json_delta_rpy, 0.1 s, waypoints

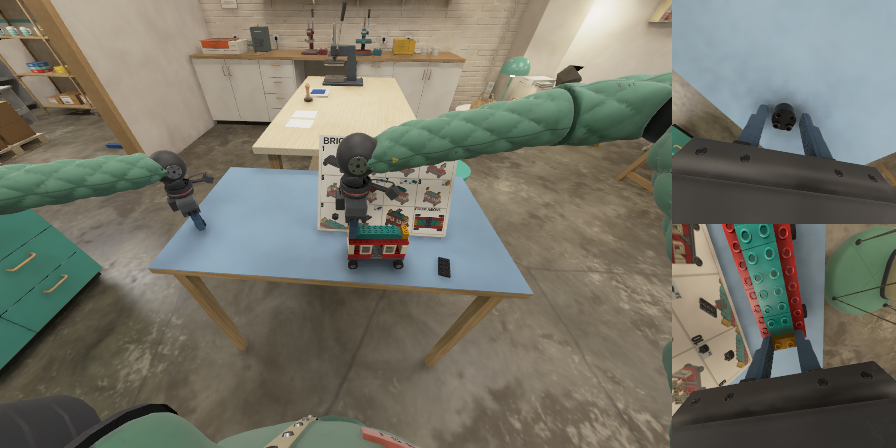R 569 14 118, 0 0 -100, -99 -12 0, 30. L 645 532 19, 0 0 -100, -76 -65 0, 45. Base. Head 6 43. Camera 143 13 539, 72 8 -69, 11 -99 0

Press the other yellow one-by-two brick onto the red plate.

{"right": {"position": {"x": 0.2, "y": 0.0, "z": -0.4}, "rotation": {"roll": 0.1, "pitch": -0.2, "yaw": -0.5}, "grip": 0.37}, "left": {"position": {"x": 0.0, "y": 0.1, "z": 0.2}, "rotation": {"roll": -0.5, "pitch": 0.4, "yaw": 0.5}, "grip": 0.19}, "base": {"forward": 0.0, "left": 0.1, "turn_left": 0.0}, "head": {"pan": 0.8, "tilt": 0.1}}
